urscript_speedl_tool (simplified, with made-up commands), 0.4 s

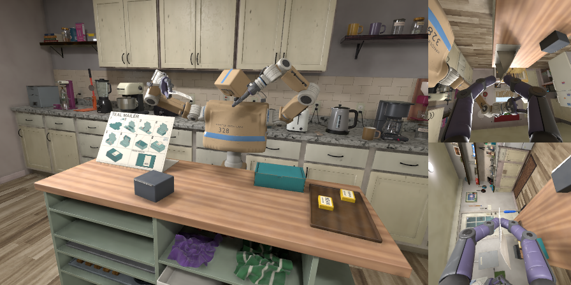R -200 62 1072, 38 20 -90, -8 98 19, 0, tips 0 -6 145, 0 5 146. L 111 122 1184, -74 67 11, -16 -1 -99, 13, tips 0 15 146, 0 -14 146. Base. Camera 468, 1 27 96, 100 -3 0

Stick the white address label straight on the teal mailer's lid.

right: speedl(in_tool([0.002, 0.001, 0.000, 0.00, 0.00, 0.00]), a=5)
right: rq_move(255)
right: set_thumb([0.000, 0.000, 0.000])
right: set_index([0.000, 0.000, 0.000])
left: speedl(in_tool([-0.001, 0.001, 0.001, 0.00, 0.00, 0.00]), a=5)
left: rq_move(228)
left: set_thumb([0.000, 0.000, 0.000])
left: set_index([0.000, 0.000, 0.000])
set_base([0.066, 0.285, -0.069])
